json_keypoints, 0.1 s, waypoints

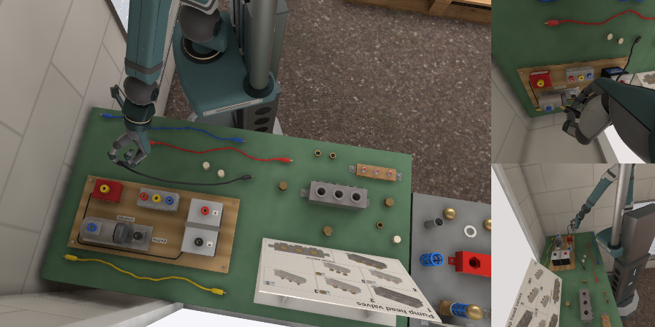R 366 314 242, 85 43 -31, -44 24 -86, 1, tips 18 35 106, 19 57 108, 6 45 62. Base. Camera 120 675 1174, -8 -28 -96, -97 26 1
{"arm": {"points": [264.9, 262.7, 280.3, 371.1, 311.9, 251.8, 361.6, 317.0, 233.2], "thumb": [18.2, 34.6, 106.2], "index": [18.6, 56.7, 108.5], "middle": [6.3, 45.3, 62.5]}, "base": [0.0, 0.0, 0.000]}

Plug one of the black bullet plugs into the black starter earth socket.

{"arm": {"points": [270.7, 333.1, 237.6, 383.0, 369.4, 213.8, 374.2, 381.6, 199.6], "thumb": [19.4, 55.3, 93.1], "index": [23.2, 35.7, 92.4], "middle": [6.4, 44.4, 63.3]}, "base": [-0.1, 0.0, 0.001]}
